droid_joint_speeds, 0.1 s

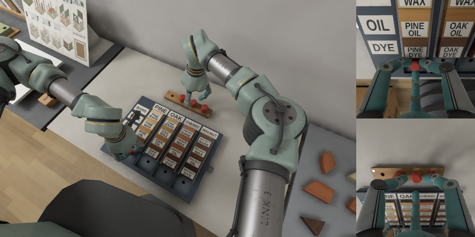R joints 89 7 -97 59 -118 100 -28, 603 -27 71, 0 0 -100, -64 -77 0, 39, tips 0 -28 146, 24 14 146, -24 14 146. L joints 91 33 -107 135 -130 94 6, 338 120 44, 1 0 -100, 35 -94 0, 19, tips 0 17 146, 16 -9 146, -15 -9 145. Torso joints 386. Base. Camera 212 -118 655, 43 17 -88, 34 -94 -2

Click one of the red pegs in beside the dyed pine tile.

[-0.08, -0.01, -0.02, -0.06, -0.02, -0.08, 0.00, 0.72, 0.000, 0.000, 0.000, 0.000, 0.000, 0.000, 0.000, 0.000, 0.000, 0.00, 0.00, 0.00, 0.00, 0.00, 0.00, 0.00, 0.97, 0.000, 0.000, 0.000, 0.000, 0.000, 0.000, 0.000, 0.000, 0.000, 0.000, 0.000, 0.000, 0.00]
